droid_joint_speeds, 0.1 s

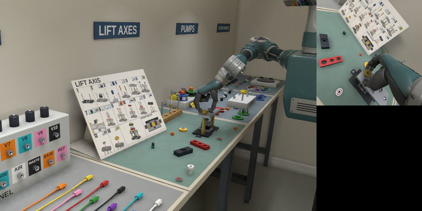R joints 102 45 -106 135 -125 69 -101, 432 -37 120, -2 -1 -100, 94 33 -2, 32, tips 15 23 124, 24 70 125, 6 70 125, -10 40 66, -22 39 59. Torso joints 693. Base. Camera -11 1234 504, 45 -85 -27, -87 -48 5

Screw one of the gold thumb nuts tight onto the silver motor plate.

[0.12, 0.21, -0.17, -0.26, 0.72, -0.86, -1.75, 0.67, 0.000, 0.000, 0.000, 0.000, 0.000, 0.000, 0.000, 0.000, 0.000, 0.000, 0.000, 0.000, 0.000, 0.000, 0.000, 0.001, 0.000, 0.000, 0.00]
